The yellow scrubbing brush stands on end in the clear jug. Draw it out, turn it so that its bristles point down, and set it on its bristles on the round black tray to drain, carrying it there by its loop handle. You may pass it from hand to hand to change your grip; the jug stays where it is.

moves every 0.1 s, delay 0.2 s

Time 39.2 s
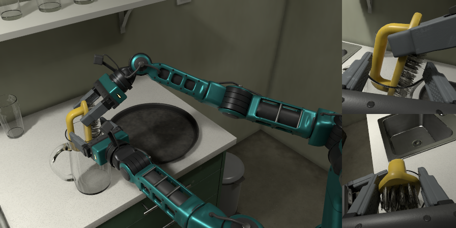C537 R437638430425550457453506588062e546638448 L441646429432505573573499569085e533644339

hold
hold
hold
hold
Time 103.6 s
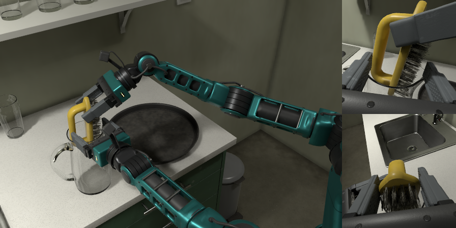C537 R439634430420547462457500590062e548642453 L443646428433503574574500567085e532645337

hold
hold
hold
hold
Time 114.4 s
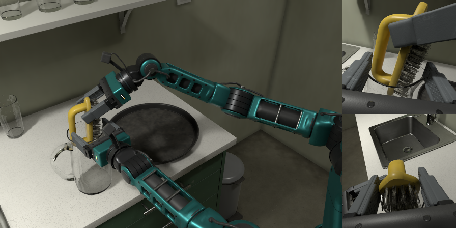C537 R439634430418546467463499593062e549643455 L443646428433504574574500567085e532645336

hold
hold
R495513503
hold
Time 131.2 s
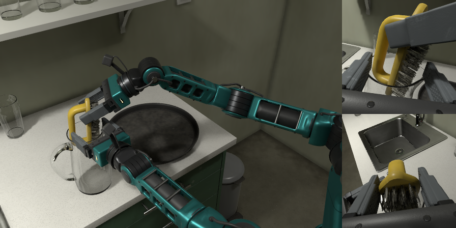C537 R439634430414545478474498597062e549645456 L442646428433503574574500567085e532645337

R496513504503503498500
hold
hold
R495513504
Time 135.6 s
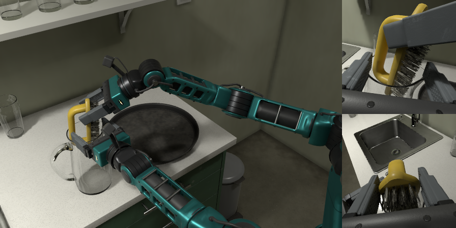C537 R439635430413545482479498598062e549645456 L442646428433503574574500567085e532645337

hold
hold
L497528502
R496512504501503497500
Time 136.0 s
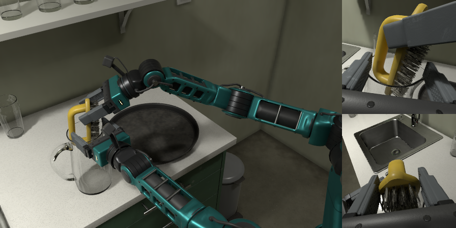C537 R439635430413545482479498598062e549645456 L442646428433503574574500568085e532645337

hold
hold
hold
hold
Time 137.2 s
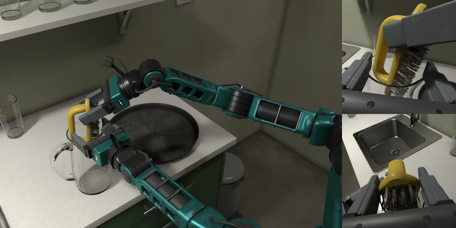C537 R439635430413546483480498598062e549645456 L442646428433503574574500567085e532645337

R500498501
R501496501
R501498501
hold
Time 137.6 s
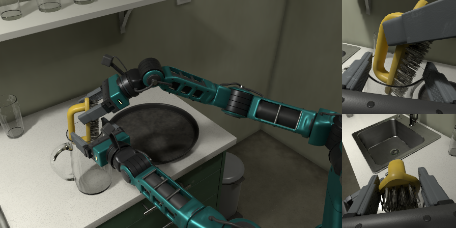C537 R440632430413546485481497598063e549643456 L442646428432504574574500568085e532645337

L497528502494500495500
hold
hold
R497502502 L498513502
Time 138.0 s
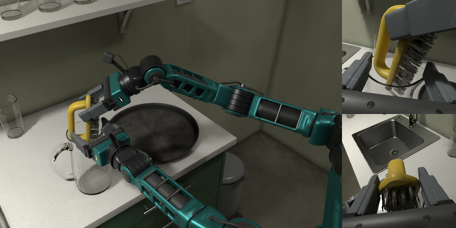C537 R440632430413546485481497598062e549643456 L442646428432504574574500568085e532645338

R497496502 L498498502494500495508
R498485502 L501490500
R500474502 L505485495
R503467500 L508486490
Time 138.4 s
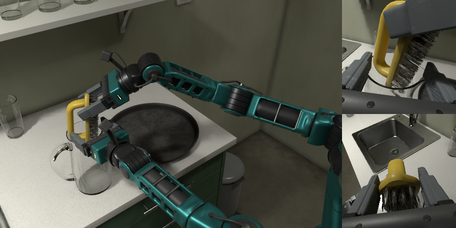C537 R439627430414548484481498598062e548639454 L442644428433510573574500568093e532641337

R514471504501499499500 L519483494501505500500e494482471
R530476510500497496500 L534475499502511501500e492482461
R545482516500495495500e514501531 L546470503504514502500e493486461
R550493516500495495500 L552480508504515502500
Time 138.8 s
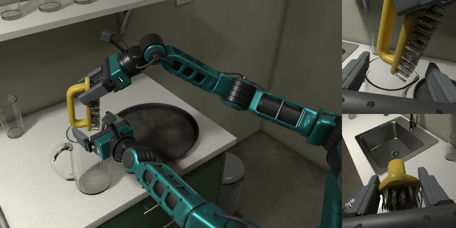C537 R448614433416551482478498598062e550632455 L453634426440508580580500560093e530632326

R549501519500495494500 L551490512503516502500
R549504520500495494500 L551496514503516502500
R542502517500496495500 L543499514503513502500
R530502511500496495500 L529502512503509502500
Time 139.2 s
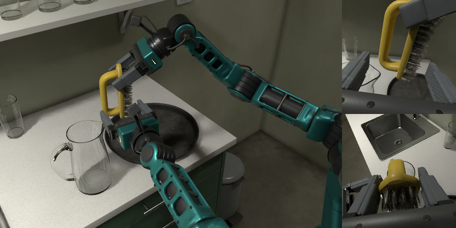C537 R467613439421556477472499596062e559636469 L472630430457503590590500543093e528631315

R515503506 L514504507502505501500
R505502502 L505502503
hold
R500500500
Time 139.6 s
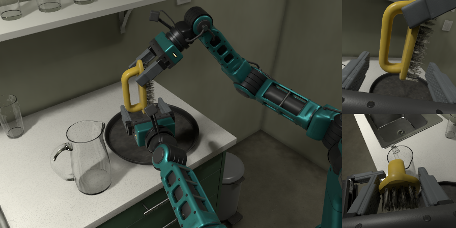C537 R476613442424559474468501595062e562637474 L480630434465499594594500535093e528634314

hold
hold
L498500508502501499500
L494501518504502499500
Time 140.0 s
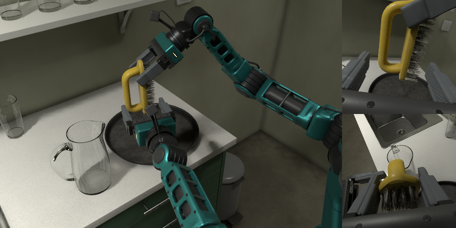C537 R476614443424560474468501595062e562637474 L480631434465500594594500535093e528634314

L490502528
L489502532501500500500
L492500524
L495499513
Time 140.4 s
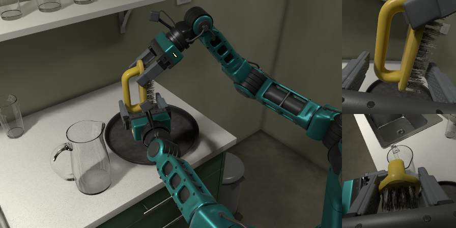C537 R476614443424560474468501595062e562637474 L476631446467496594595498533093e531629329

hold
hold
hold
L500501501500500500460
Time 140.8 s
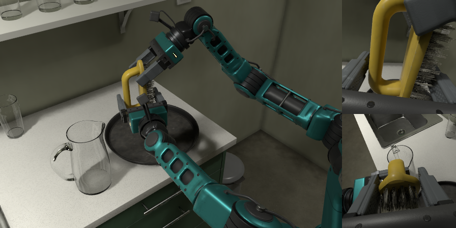C537 R476614442424560474468501595062e562637474 L475631448467496594594498533093e533627334

L500501501500500500460
L500500500500500500460
L500499499500500500460
L500499499500500500490
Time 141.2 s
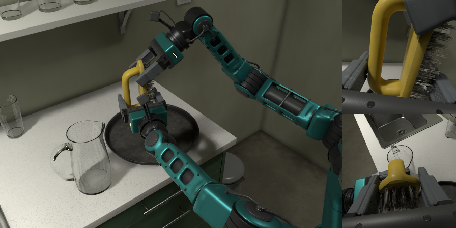C537 R476614442424559474468501595062e562637474 L475631448467496594594498533087e533628335

L500500500500500500490
R500501500500500500524 L500500500500500500490
hold
R500500500
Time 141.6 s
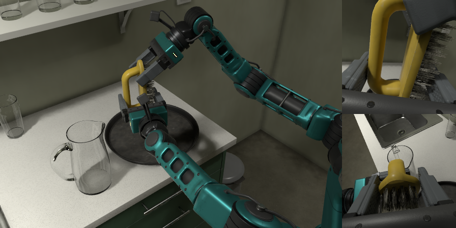C537 R476614442424559474468501595062e562637474 L475631448467497594594498533087e534627335

hold
hold
hold
R501500500 L500499500500500501500
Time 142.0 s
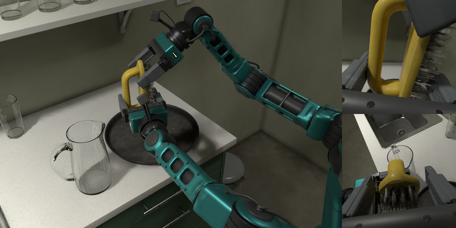C537 R476614442424559474468501595086e562637474 L475631448467497594594498533087e533627335

R506499502500500499500 L500499500497500508500
R511498504501500498500 L500500500494499517500
R514498505502500497500 L500500500492499525500
R514501505503500497500 L500500499489499530500
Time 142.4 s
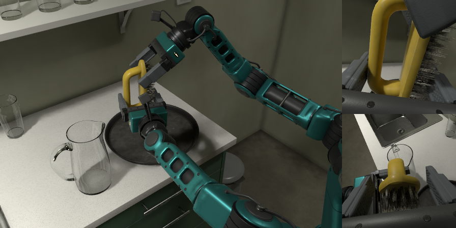C537 R478613443425561474468501595086e563636475 L475631448467496594594512533087e533628334

R512506505503500496500 L500500500487499534500
R510509505503500496500 L501500501487498537500
R508511503503500496500 L500500500487498538500
R505514502503499495464 L499500499486499538500
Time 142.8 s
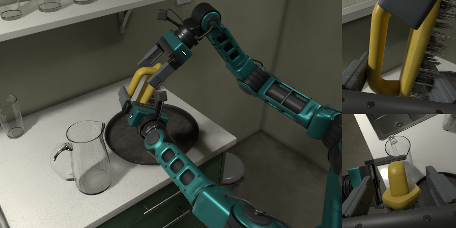C537 R484616446428566478468498595086e566636477 L475631448467496594569567527087e533630334

R502517501503499495500 L500500500486499538500
R499519500503500496500 L501500500487499536500
R496519499 L500500500489499532500
R494518498 L499499499490499528500
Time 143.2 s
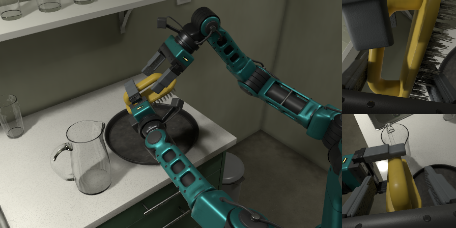C537 R485622446433571480468496595073e566638477 L475631448467497594527595513087e532632333

R495511499 L500500500494499517500e500499501
hold
hold
hold
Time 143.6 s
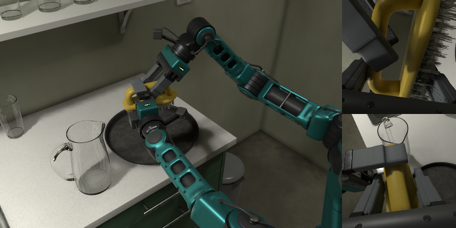C537 R483627445433572480468496595050e566641478 L475631448467496594500600504087e532632333

R500500500500500500460
R500500500500500500460
R501500500500500500460
R500500500500500500460
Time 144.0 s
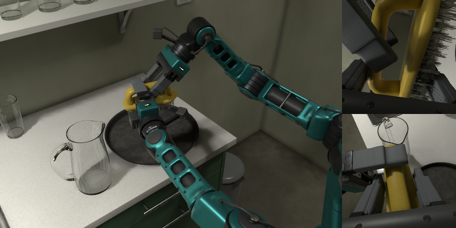C537 R483627445433572480468496595041e566641478 L475631448467496594500600504087e532632333

hold
R500500501
L500499499500500500510
hold
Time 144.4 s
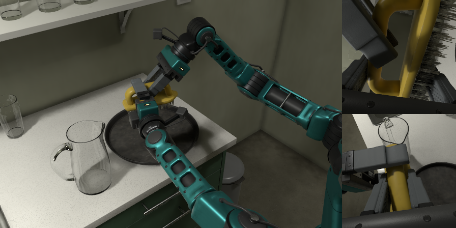C537 R483627445433572480467496594030e566641478 L475631448467496594501600504087e532632334

L500500499
hold
L501501499
L504501491
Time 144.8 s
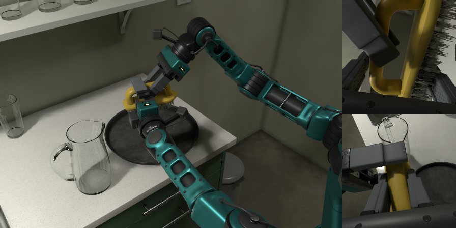C537 R483627446433572480468496595030e566641478 L475631448467496594501600504094e532632333

L507501480
R500501501 L511501469
R499504506 L514501462
R497514517500504500500 L514501461
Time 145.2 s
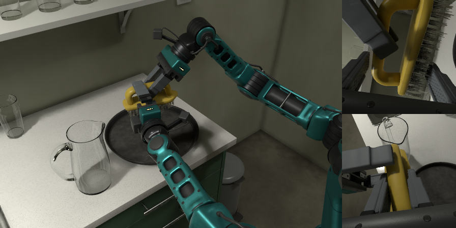C537 R483628446433572480468496595030e566641478 L479632438467496594501600504094e529635322

R496525527500508500500 L514501464
R496535533499512500500 L511501473
R497541534498515500500 L507501482
R498544534499515500500 L504501491
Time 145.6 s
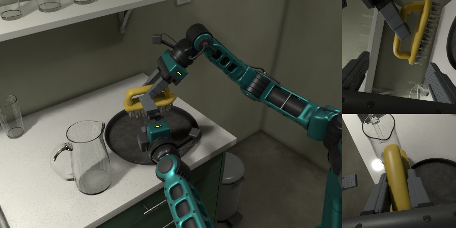C537 R481638456431572487478497598030e571647482 L484632424467496594501600504094e527640304

R499545533500514501500
R500546531499513501500
R501546530499513500500
R500545530499514500500
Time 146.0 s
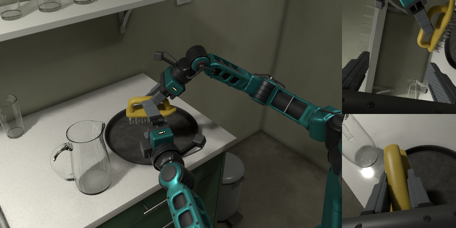C537 R481658470429571501500498600030e581655488 L485632422467496594501600504094e527640301

R500545530499513500500
R500541526499510500500
R500536522500508500500
R499528516
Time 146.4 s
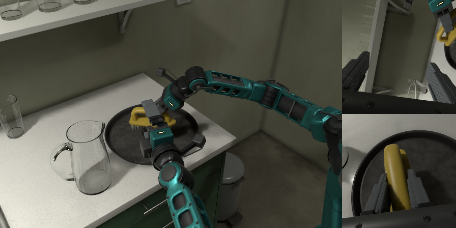C537 R481677483431571513518500598030e588661490 L484632422467496594501600504094e527640301

R499520511
R499512507
R499506503
hold
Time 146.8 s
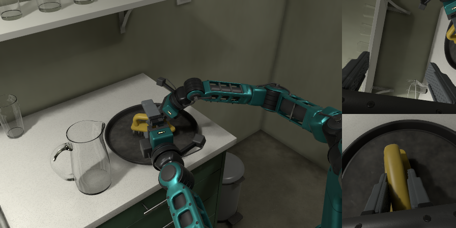C537 R480687489431571516522500598030e590663490 L484632422467496594501600504094e527640301

hold
hold
hold
R500503501500501500526
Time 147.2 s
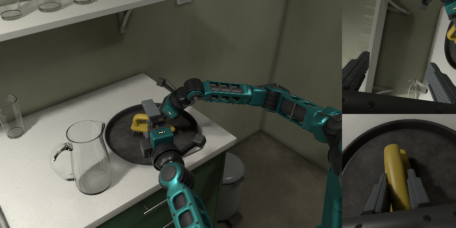C537 R480687489431571515522500598030e590663490 L485632422467496594501600504094e527640301

hold
R500503500501500499500
hold
hold
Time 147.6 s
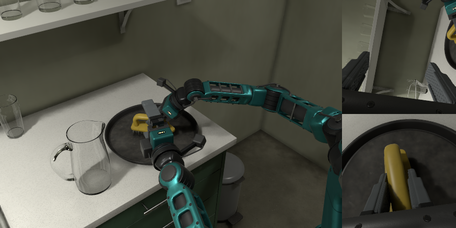C537 R480688489431571516522500598045e590664490 L484632422467496594501600504094e527640301

hold
R500499500500500500514
R502495500
R506489499
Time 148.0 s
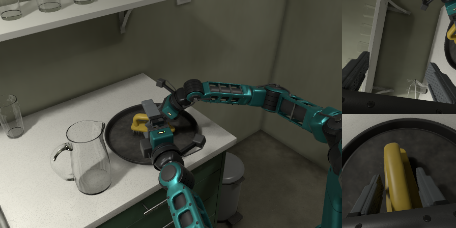C537 R480687489431571516522499598065e590663490 L484632422467496594501600504094e527640301

R513476497
R519463495
R523456495
R523456495
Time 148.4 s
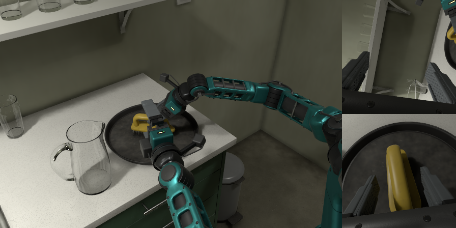C537 R486677488431571516522499597070e593660492 L484632422467496594501600504094e527640301

R518466496
R512477497
R506489498
hold
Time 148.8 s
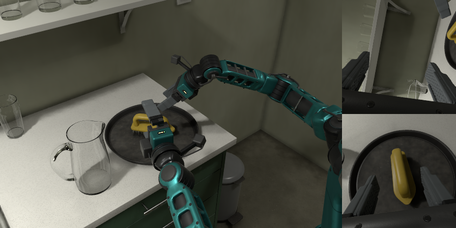C537 R494661486431571516522499597070e596655494 L484632422467496594501600504094e527640301

R500500500
hold
hold
hold
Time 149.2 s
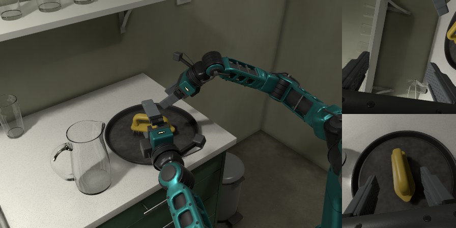C537 R494661486431571516522499597070e596655494 L485632422467496594501600504094e527640301

hold
hold
hold
hold
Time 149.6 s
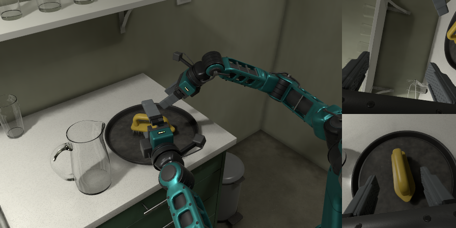C537 R494661486431571516522499598070e596655494 L485632422467496594501600504094e527640301

hold
hold
hold
hold
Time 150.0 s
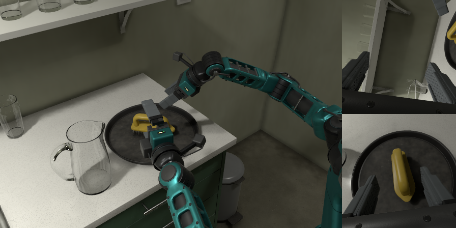C537 R494661486431571516522499598070e596655494 L485632422467496594501600504094e527640301

hold
hold
hold
hold
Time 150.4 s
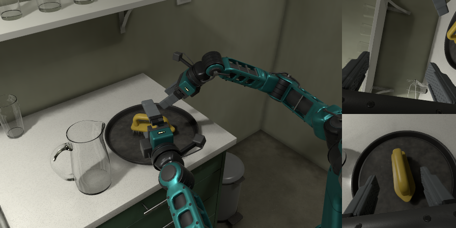C537 R494661486431571516522499598070e596655494 L485632422467496594501600504094e527640301

done
